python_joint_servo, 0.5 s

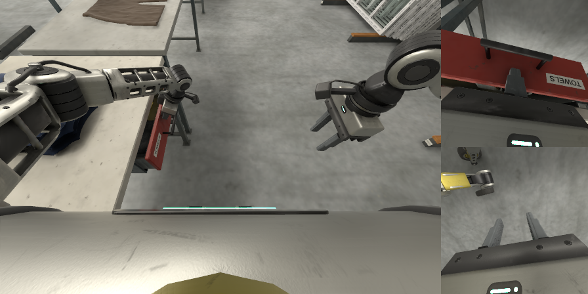R joints 75 78 -81 133 87 -84 -35, 313 -268 892, 0 9 -100, 100 -1 0, 50. L joints 71 21 -99 66 60 -91 -39, 511 231 743, 0 50 -87, -100 1 0, 0. Torso joints 376. Base. Head 0 62. Camera 104 -1 1230, 47 0 -88, 0 -100 0
right.servo_j([1.314, 1.357, -1.414, 2.318, 1.514, -1.465, -0.608])
right.gripper.move(0.050)
left.servo_j([1.240, 0.372, -1.736, 1.150, 1.050, -1.593, -0.680])
left.gripper.move(0.000)
torso.move(0.376)
base.move(0.000, 0.000, 0.000)
head.move(-0.001, 1.082)

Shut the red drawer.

right.servo_j([1.315, 1.354, -1.414, 2.318, 1.513, -1.467, -0.604])
left.servo_j([1.240, 0.417, -1.744, 1.155, 1.031, -1.587, -0.701])
